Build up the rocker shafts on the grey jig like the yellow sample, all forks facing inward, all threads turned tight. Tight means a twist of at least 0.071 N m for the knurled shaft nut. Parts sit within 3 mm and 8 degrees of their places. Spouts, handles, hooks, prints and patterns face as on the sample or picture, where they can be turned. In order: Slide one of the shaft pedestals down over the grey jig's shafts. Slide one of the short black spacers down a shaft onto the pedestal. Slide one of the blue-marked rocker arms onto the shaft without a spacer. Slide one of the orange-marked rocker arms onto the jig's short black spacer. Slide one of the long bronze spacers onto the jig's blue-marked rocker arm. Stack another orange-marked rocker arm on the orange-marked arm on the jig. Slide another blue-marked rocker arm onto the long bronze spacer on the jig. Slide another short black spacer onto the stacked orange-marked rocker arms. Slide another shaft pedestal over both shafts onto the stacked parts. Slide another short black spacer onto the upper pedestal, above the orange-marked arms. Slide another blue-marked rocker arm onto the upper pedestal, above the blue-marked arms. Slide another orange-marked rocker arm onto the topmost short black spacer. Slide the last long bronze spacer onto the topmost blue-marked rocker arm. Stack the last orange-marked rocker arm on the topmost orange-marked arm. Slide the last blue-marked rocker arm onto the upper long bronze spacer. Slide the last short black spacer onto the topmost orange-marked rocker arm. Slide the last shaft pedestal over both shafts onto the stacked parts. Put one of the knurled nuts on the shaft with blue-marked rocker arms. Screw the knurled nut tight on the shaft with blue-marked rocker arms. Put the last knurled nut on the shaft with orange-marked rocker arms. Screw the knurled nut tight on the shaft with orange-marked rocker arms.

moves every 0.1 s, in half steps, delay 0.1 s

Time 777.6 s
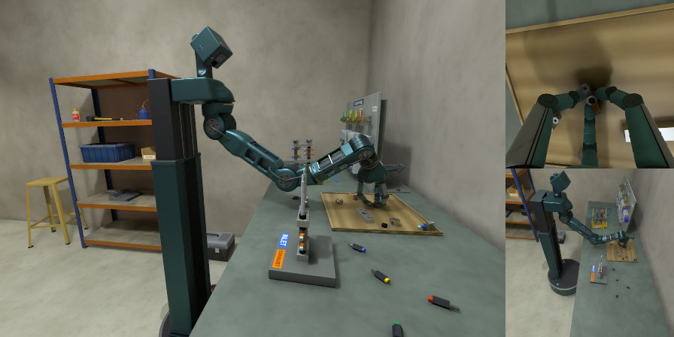C513 R614583456520598508430520431018t500485652i517510653m486508652e536559465

R500500500
hold
Rt500499500i498499499m500500499
Rt500493500i503501499m495503500
Rt500487501i508504500m490506501
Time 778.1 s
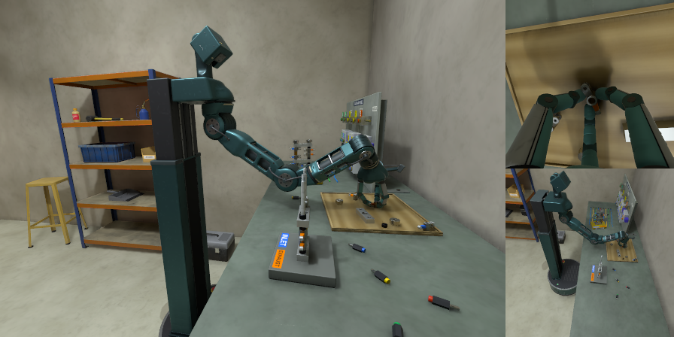C513 R614583456520598508430520431019t500484652i517510653m485508652e536559465

Rt500487500i509505500m489507501
hold
Rt500496500m494504501
R500500500m495503500
Rm495503501
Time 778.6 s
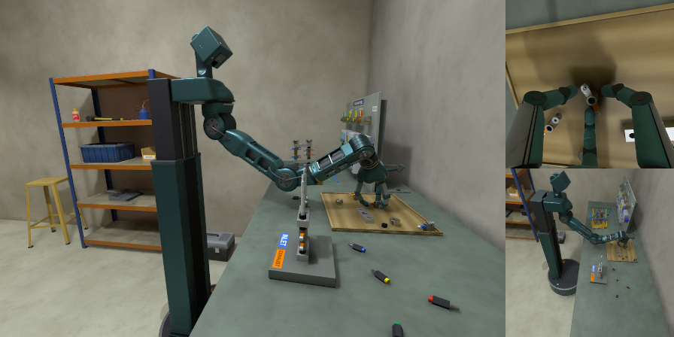C513 R614583456520598508430520431043t500469652i526515653m475514652e536559465

hold
R500500500
R500498500
hold
R500494500
R500486500
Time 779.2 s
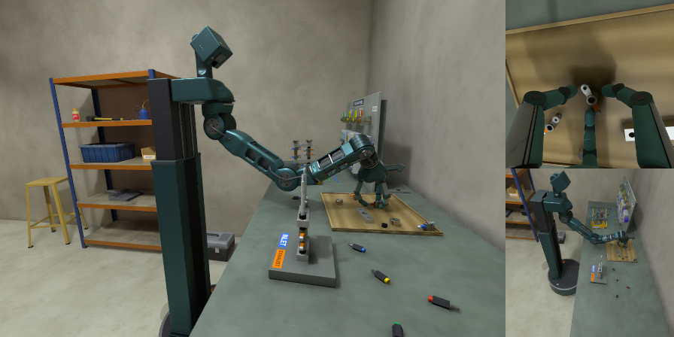C513 R614582456520598508430520431046t500469653i526515653m472516653e536558465

R500476500m501500500
R500468500m502499500
R507464495489492496500
R521462488472478487500
R532468483459468482500
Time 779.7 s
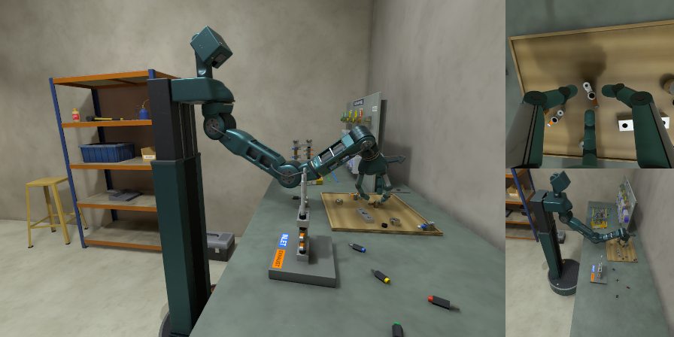C513 R615575455522597503434517427046t500469653i526515653m473516653e538555464

R536474480451464479500
R534482480449462480500
R532486479448460482500
R530488481450458485500
R527490485451456489500
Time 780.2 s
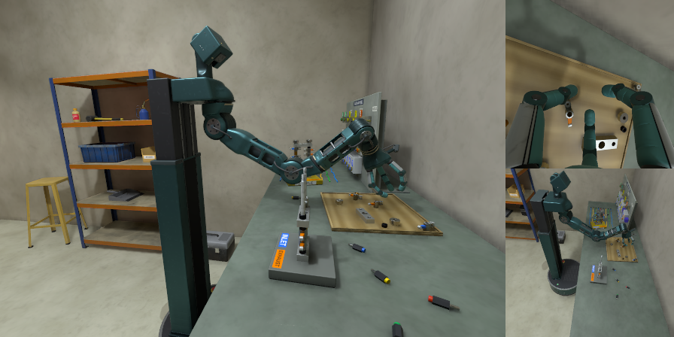C513 R625569449544585472465488407045t500469653i526515653m473516653e542553468

R525492488450454493500
R524492492452452495500
R519492495454450498500
R516492499455450500500
R514492503455450502500
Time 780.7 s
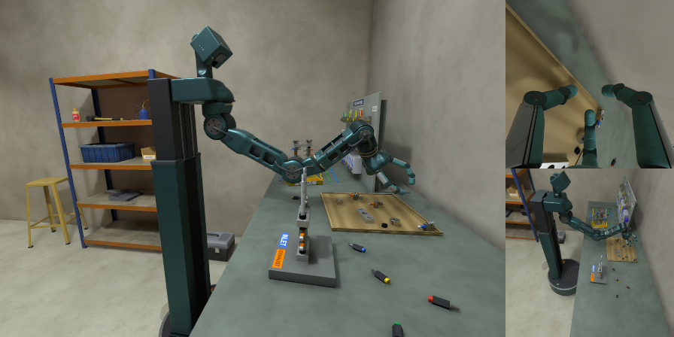C513 R632566446564567462505447415045t500469653i526515653m473516653e542553471

R511490504455448502500
R511490506457448502500
R513492506457448504500
R513492506456448506500
R511494508458448507500
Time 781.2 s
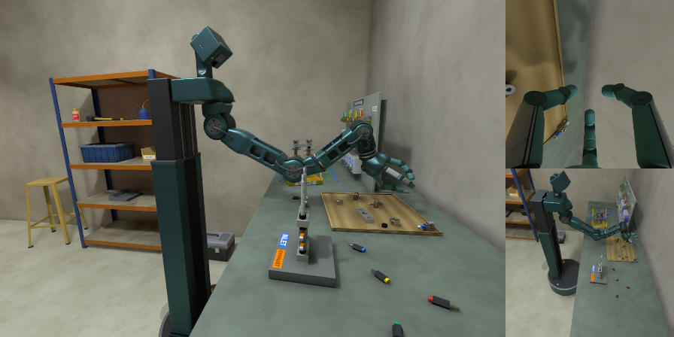C513 R635563448579555472539420455045t500469653i526515653m473516653e543553472

R508496510458448509500
R504498511460448509500
R498502512459448511500
R493504515459446511500
R491506515459446513500
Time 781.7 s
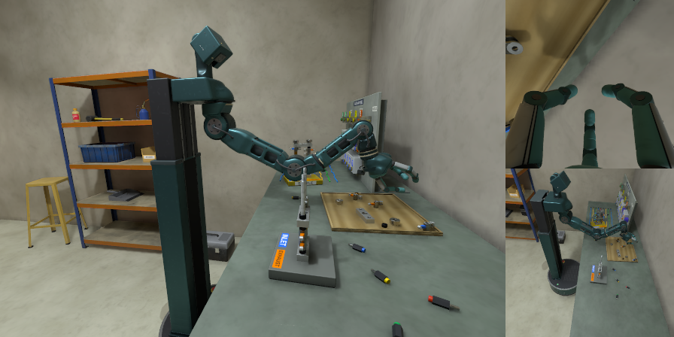C513 R637563451584554492555417512045t500469653i526515653m473516653e544552473

R494506513461446515500
R496508513463448515500
R496508511462448517500
R492508511462446519500
R486506510463446522500
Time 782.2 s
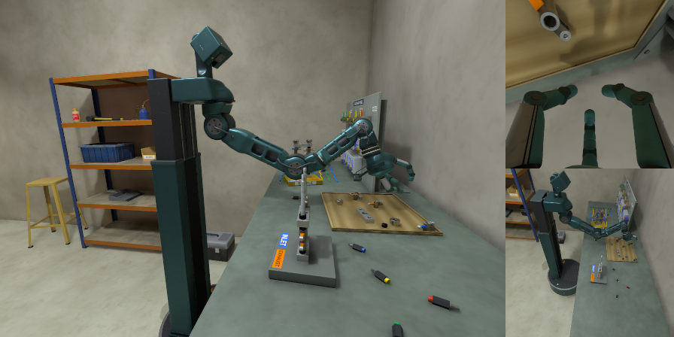C513 R635565455574567510546440565045t500469653i526515653m473516653e545551475

R480506509465448524500
R476506508468450529500
R472504507470450533500
R467502504469450535500
R463500503471452537500
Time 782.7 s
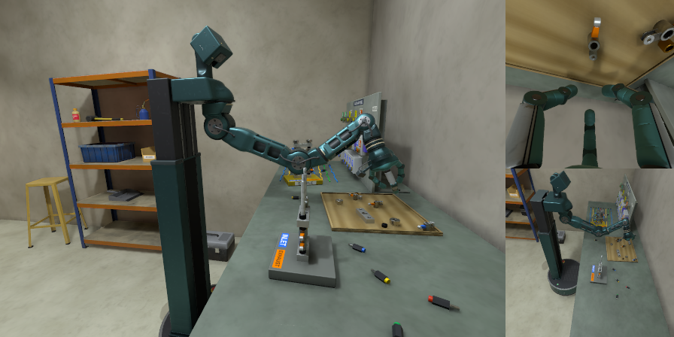C513 R628567457546587517516473595045t500469653i526515653m473516653e548546477

R459498503470454539500
R459500501472454542500
R460506499474454544500
R468524498479466535500
R484552499489482518500
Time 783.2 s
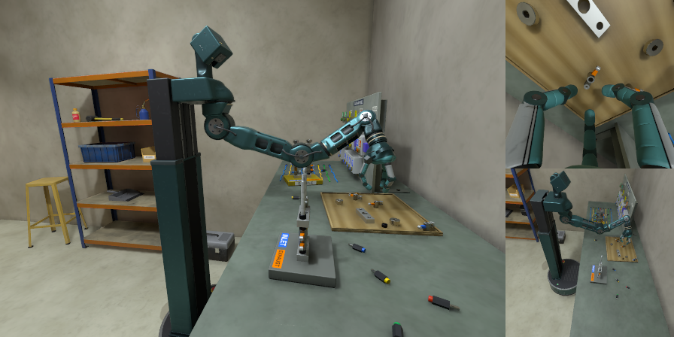C513 R616569457505600503479498598045t500469653i526515653m473516653e551541481

R494554501
R498528500
hold
hold
hold
hold
